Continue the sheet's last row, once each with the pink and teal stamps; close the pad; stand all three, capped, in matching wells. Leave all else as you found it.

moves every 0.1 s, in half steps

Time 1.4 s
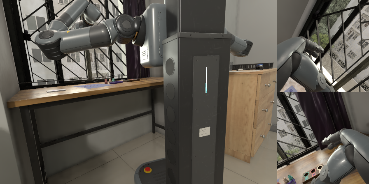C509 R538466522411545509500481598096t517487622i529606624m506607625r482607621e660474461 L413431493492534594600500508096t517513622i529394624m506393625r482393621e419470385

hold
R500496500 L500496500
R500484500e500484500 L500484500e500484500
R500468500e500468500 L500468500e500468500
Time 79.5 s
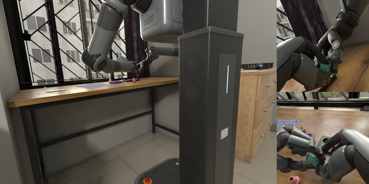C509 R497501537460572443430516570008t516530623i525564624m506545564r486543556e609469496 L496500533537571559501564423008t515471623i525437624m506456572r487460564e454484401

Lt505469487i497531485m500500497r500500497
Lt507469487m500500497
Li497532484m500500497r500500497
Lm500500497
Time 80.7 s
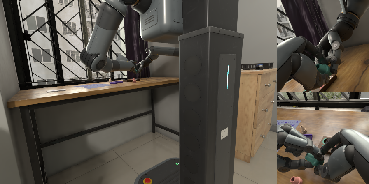C509 R497500536460572443430515569009t519529623i525564624m506545564r486543556e608469496 L495498532537572559501563422008t514470623i525437624m506455564r487458557e452484400

L493482490
L491486491t509469487i498529485r500499499
L487490493t503478490i499519490
L489488493t503478490
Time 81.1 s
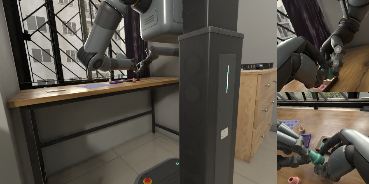C509 R497501537460572443430516570008t519530623i525565625m506545564r486543556e608469496 L494495530537572559500563423000t517459620i524451620m506455564r486457556e450483398

Rt503531487i497466483 L491488493t500509504i501489505m500501511r500503510
L494492496i500493505
hold
Lt500504501i500499502r500500503
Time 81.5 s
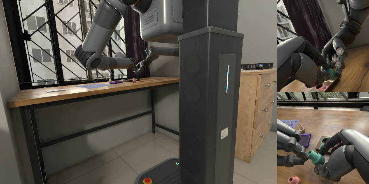C509 R497501537460572443430516570008t518530623i525565625m506545564r486543556e608469496 L494493529538571559500563423000t517467624i524448624m506457574r487460566e448482397

Li500502501
Lt501484496i499509496m500500499r500500499
Lt503471489i498520488m500500497r500500497
R500500500500500500500 L500500500500500500500t505464483i498526481
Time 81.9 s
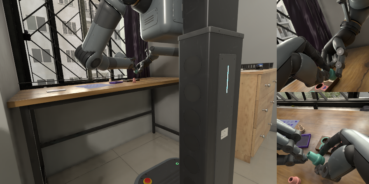C509 R497501537460572443430516570008t517530623i525565625m506545564r486543556e608469496 L494494529538571559500563423000t516463623i523454623m506456574r487460566e448482397

Lt506468484i498525483m500500497r500500497
Lt506472485i498523484m500500497r500500497
Lt507482490i499514490m500500497r500500497
Lt506484491m500500497r500500497
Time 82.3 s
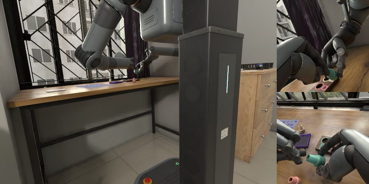C509 R497501537460572443430516570007t513531623i525564625m506545564r486543556e608469496 L494494529538572559500563423000t512448617i523464617m506455570r487460561e448482398

Lt506485492i499511492
L502496498502498504500t505493496i500503496m500501499r500500499
Rt510530487 L500494494507496508500t501512504i501483505m500501501r500500504
L500494494505496508500t501530508i503466508m500500502r500500506
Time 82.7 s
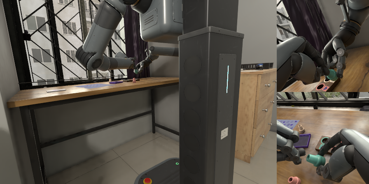C509 R497501538460572443430516570007t513531623i525564625m506545564r486543556e608469496 L493493528535571561500565424000t512448617i523461616m506456569r487460560e450483396

L500494496t500533508i503465508m500500502r500500506
Lt502528505m500501505
L498500502t502511501m500501504
Lr500500501
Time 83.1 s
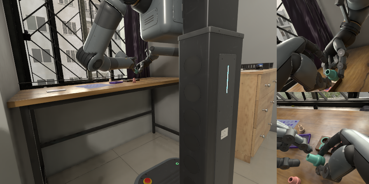C509 R497501537460572443430516570008t515530623i525564625m506545564r486543556e608469496 L493492528533572562499565424022t513480624i526427624m506457574r487460566e450483396

L500502504t502500500
L502506506i500501500
L505510508
L505512508
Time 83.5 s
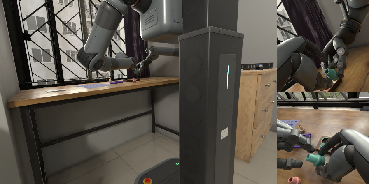C509 R497501537460572443430516570008t515530623i525564625m506545564r486543556e608469496 L493493529533571562499565424022t515480624i526427624m506457575r487460567e451484397

L505514510t501500500
Rt510531487 L507514510
L507516512i500501501
L505516512
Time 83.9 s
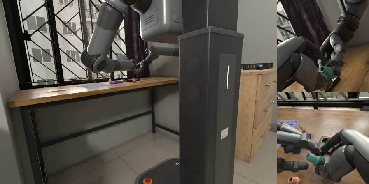C509 R497501537460572443430516570008t516530623i525564625m506545564r486543556e608469496 L495497532533572562499565424022t516480624i526427625m506457575r487460567e454485399

L505512510t501499499
L504508506
L502506504
L500504502
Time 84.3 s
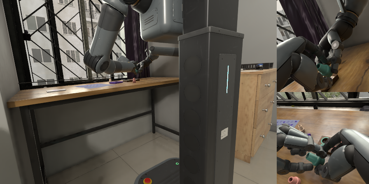C509 R497501537460572443430516570008t517530623i525564625m506545564r486543556e608469496 L496499533533571562499565424020t517479623i526428625m506457575r487460567e456486400

hold
L500500500
hold
Rt507534485i497464481 Li500503500
Rt508541479i497458474 L498500502496504498500t500496501i500506500
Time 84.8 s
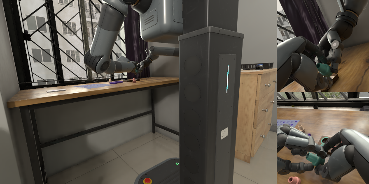C509 R497501537460572443430516570008t517530623i525564625m506545564r486543556e608469496 L496499534534572561499565424019t517479623i526430625m506457575r487460567e456486400

Rt508542478i497457473 L494500506490508497500i500506500
Ri497457472 L492500507492506497500t500496500i500506499
L496500502496504498500t500495500i500506500
Rt512542478 Lt500495500i500504500
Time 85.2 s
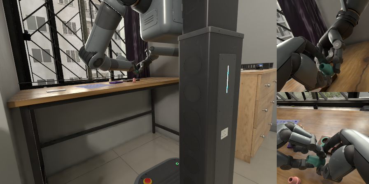C509 R497501537460572443430516570007t513531623i525564624m506545564r486543556e608469496 L495500534537574556497561421012t517474624i525435625m506457575r487460567e450481404

Lt500496499i500504499
Lt502479493i498521491m500500498r500499498
Rt514542477i497458473 Lt505463484i497536480m500500497r500500497
Lt507456477i497542473
